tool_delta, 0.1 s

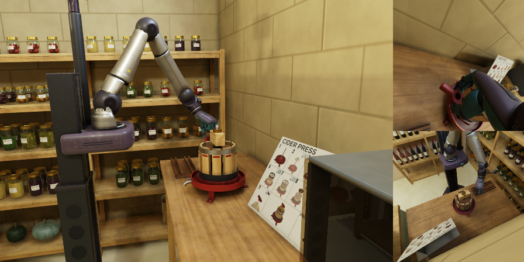R 57 309 1347, 1 100 1, 93 0 -38, 28, tips 16 24 124, 24 67 126, 7 66 125, -10 42 57, -22 41 51. Base. Camera 515, -1 20 98, 100 3 0

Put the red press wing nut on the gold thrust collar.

R458525447500498534485t501516496i499491498m500493498r500502499l500500500 B500500500
